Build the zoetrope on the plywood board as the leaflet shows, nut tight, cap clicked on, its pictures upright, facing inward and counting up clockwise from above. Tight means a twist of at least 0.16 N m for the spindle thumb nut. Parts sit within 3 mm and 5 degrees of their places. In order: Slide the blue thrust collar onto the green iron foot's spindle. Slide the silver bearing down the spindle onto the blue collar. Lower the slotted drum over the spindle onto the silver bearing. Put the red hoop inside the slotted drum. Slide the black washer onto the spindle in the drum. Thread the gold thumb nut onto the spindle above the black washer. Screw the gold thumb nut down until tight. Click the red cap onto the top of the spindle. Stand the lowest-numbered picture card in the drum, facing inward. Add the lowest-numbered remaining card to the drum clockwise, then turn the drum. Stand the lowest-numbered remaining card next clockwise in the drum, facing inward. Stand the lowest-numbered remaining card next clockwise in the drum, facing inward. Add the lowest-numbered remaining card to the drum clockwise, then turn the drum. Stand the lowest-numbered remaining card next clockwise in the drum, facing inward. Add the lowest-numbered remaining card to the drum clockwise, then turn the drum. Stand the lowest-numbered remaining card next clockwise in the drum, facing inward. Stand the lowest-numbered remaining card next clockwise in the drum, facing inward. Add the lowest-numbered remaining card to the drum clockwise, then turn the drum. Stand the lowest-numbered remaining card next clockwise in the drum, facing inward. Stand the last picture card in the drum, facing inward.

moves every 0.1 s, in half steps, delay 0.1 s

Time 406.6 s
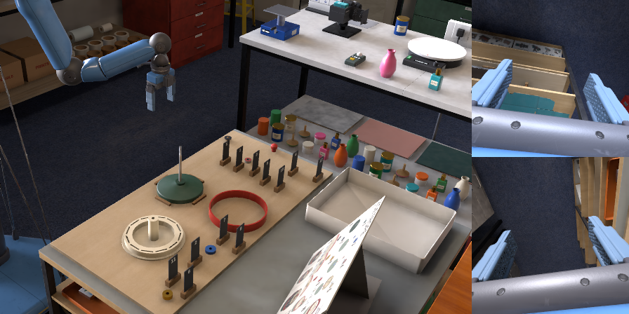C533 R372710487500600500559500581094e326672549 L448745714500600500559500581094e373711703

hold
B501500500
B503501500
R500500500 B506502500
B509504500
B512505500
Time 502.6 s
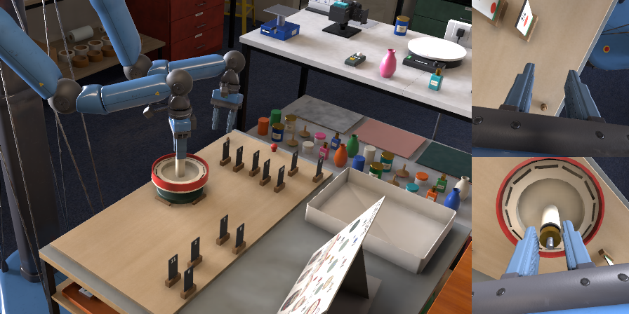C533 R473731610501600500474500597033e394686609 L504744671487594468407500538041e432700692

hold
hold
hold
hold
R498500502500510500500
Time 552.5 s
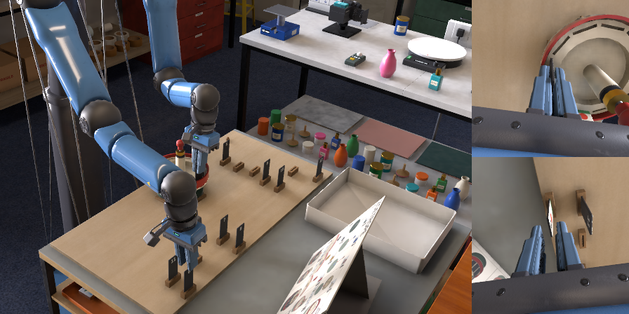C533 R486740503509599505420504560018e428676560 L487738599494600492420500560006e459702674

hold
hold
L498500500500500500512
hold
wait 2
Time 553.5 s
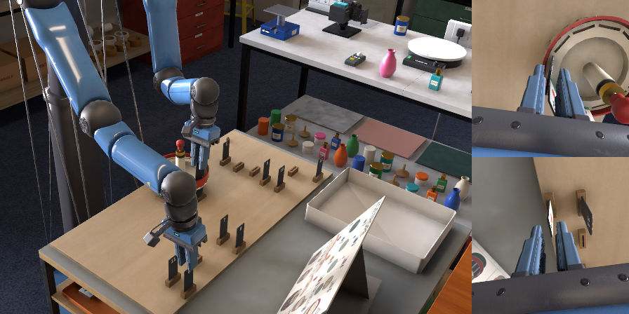C533 R486740503509599505420504560018e428676560 L488731599496599487420505560018e459702674

L526458559484500487500
L533484581492500488500
L535504593501498492500
L535524593509498493500
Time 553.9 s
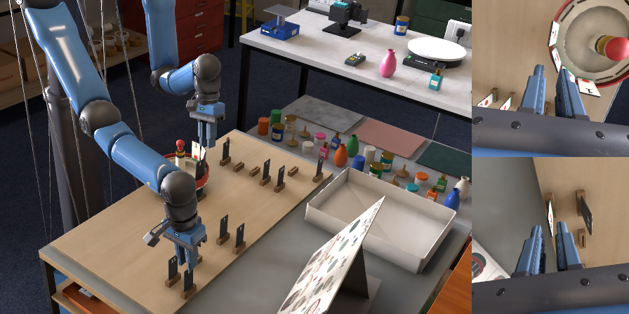C533 R486740503509599505420504560018e428676560 L494723613505597478421517559018e456704684

L535536591513498496500
L533544591514498498500
L531548591516498499500
L529550590516500501500
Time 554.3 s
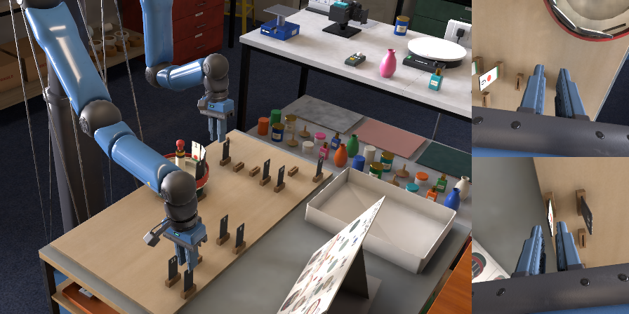C533 R486740503509599505420504560018e428676560 L502731633507599486421514559018e450705695

L528546586516500503500
L521532568515500507500
L511516544512500510500
L505508521509500508500
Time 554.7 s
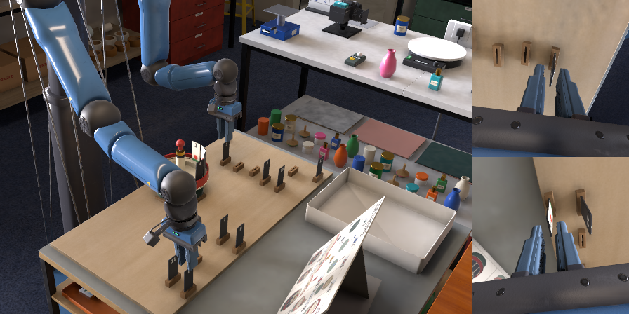C533 R486740503509599505420504560018e428676560 L507739650503600497420504560018e445705699

hold
hold
hold
L502534502
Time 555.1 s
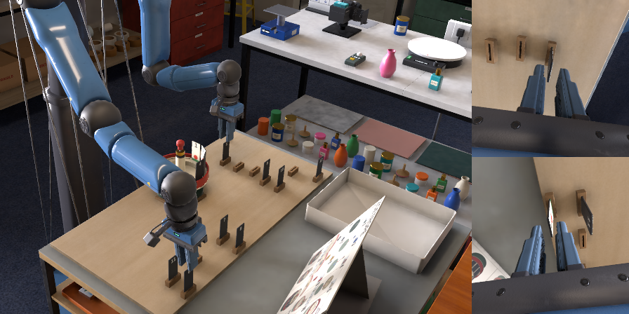C533 R486740503509599505420504560018e428676560 L507740651501600500420501560018e446705698

L503566505502498502500
L503568505
L502552500500500500500
L498530500
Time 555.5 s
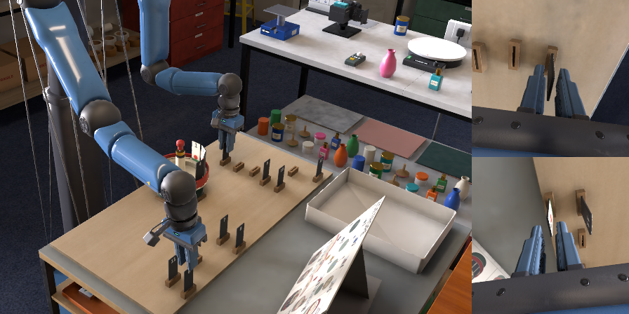C533 R486740503509599505420504560018e428676560 L508752652500600500420499560018e445705699

hold
hold
L500498500500500500482
hold
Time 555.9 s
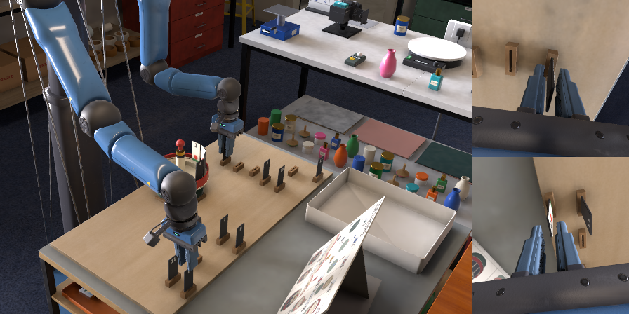C533 R486740503509599505420504560018e428676560 L508755652500600500420500560018e444705700

hold
hold
hold
hold
hold
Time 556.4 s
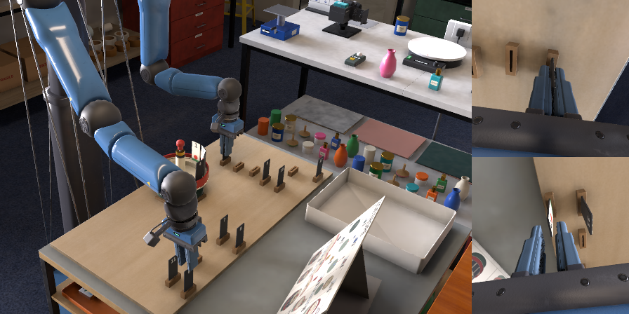C533 R486740503509599505420504560018e428676560 L508755652500600500420500560006e445705700

hold
L500474500
L499446496498500498500
L490436474490502488500
L482434450481504481500
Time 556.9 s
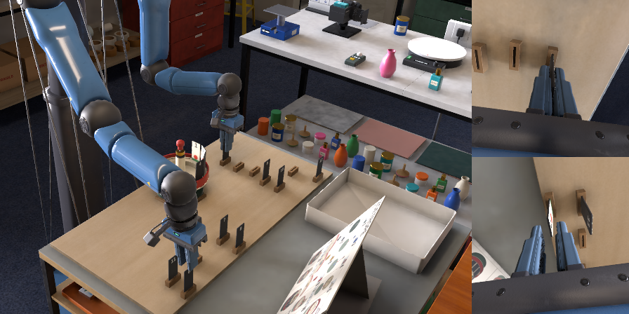C533 R486740503509599505420504560018e428676560 L508749651501600500420501560006e445705699

L476432439481508481500
L475430435482512485500
L473430434484516489500
L473430433483518491500
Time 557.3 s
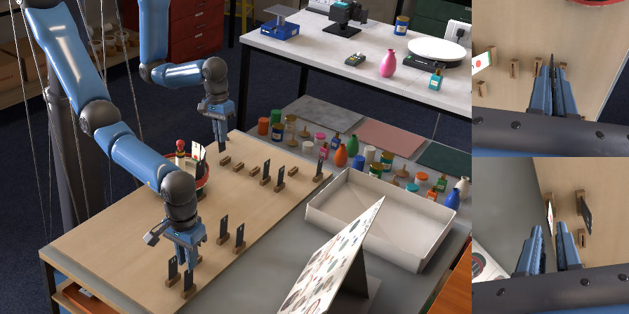C533 R486740503509599505420504560018e428676560 L503733639514598486425520563006e444705702

L471432432485520491500
L469434432487522492500
L467436430487522492500
L466438427489522492500
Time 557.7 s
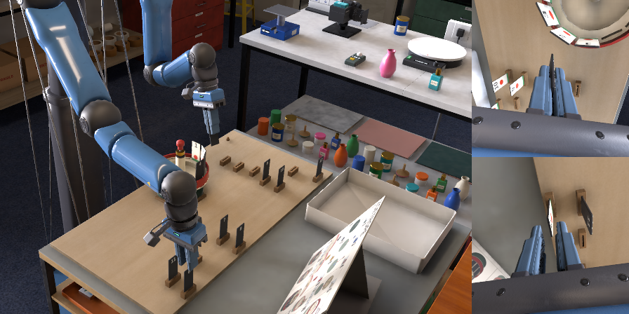C533 R486740503509599505420504560018e428676560 L496718624518594473437532571006e449705697

L462444423491522494500
L461456420492522499500
L461482420500522502500
L462510427508520503500
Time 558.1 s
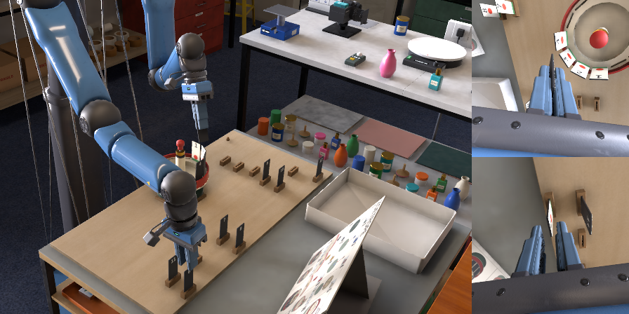C533 R486740503509599505420504560018e428676560 L488706607517591463452540578006e454704684

L469544446517514507500
L477572468525510508500
L486584487529508509500
L492586501531506509500
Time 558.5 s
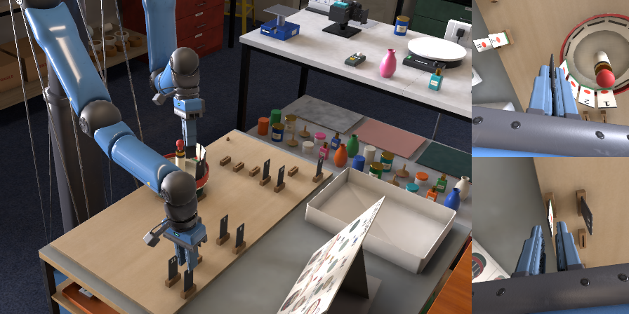C533 R486740503509599505420504560018e428676560 L481715594509596474460528587006e456702674

L497584508533502510500
L499574508531500509500
L499542506517500507500
hold
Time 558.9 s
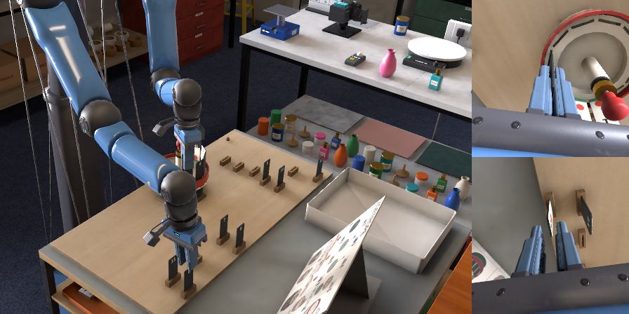C533 R486740503509599505420504560018e428676560 L480733595501600498461502592006e457700668

L500500502500500500500
hold
hold
hold
